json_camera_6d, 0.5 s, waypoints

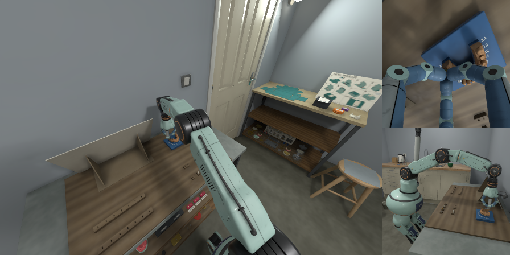R -150 62 867, 1 79 61, 90 26 -35, 2, tips 0 -9 132, 8 5 133, -7 4 133. Base. Camera 650, 0 -79 -61
{"arm": {"position": [-0.150, 0.062, 0.867], "rotation": [0.440, -0.550, 0.710, 0.898, 0.265, -0.351], "gripper": 0.002, "thumb": [0.000, -0.009, 0.132], "index": [0.008, 0.005, 0.133], "middle": [-0.007, 0.004, 0.133]}, "base": [0.000, 0.000, 0.000]}

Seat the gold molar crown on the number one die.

{"arm": {"position": [-0.149, 0.058, 0.864], "rotation": [0.440, -0.551, 0.709, 0.898, 0.266, -0.350], "gripper": 0.000, "thumb": [0.000, -0.008, 0.131], "index": [0.006, 0.004, 0.132], "middle": [-0.006, 0.003, 0.132]}, "base": [0.000, 0.000, 0.000]}
